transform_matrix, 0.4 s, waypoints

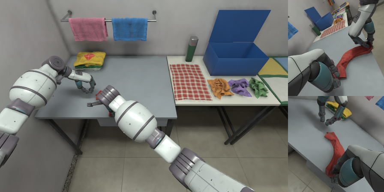R 612 189 818, -16 -4 -99, 98 14 -16, 0, tips 21 44 155, 31 63 155, 6 61 155. L 749 366 872, -1 1 -100, -42 91 1, 4, tips 21 -46 153, 30 -70 154, 6 -70 154. Base. Head 0 49. Camera 112 0 1542, 66 0 -75, 0 -100 0
right matrix: -0.140 0.977 -0.160 0.612 0.990 0.136 -0.036 0.189 -0.014 -0.164 -0.986 0.818; gripper: 0.000; thumb: 0.021 0.044 0.155; index: 0.031 0.063 0.155; middle: 0.006 0.061 0.155
left matrix: -0.908 -0.419 -0.005 0.749 -0.419 0.908 0.010 0.366 0.001 0.011 -1.000 0.872; gripper: 0.004; thumb: 0.021 -0.046 0.153; index: 0.030 -0.070 0.154; middle: 0.006 -0.070 0.154
base: 0.000 0.000 0.000
head: -0.001 0.849

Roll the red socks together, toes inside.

right matrix: -0.139 0.893 -0.427 0.622 0.990 0.123 -0.064 0.189 -0.005 -0.432 -0.902 0.820; thumb: 0.023 0.064 0.149; index: 0.029 0.052 0.151; middle: 0.007 0.056 0.152
left matrix: -0.908 -0.419 -0.005 0.749 -0.419 0.908 0.009 0.366 0.001 0.010 -1.000 0.873; thumb: 0.022 -0.045 0.153; index: 0.030 -0.071 0.154
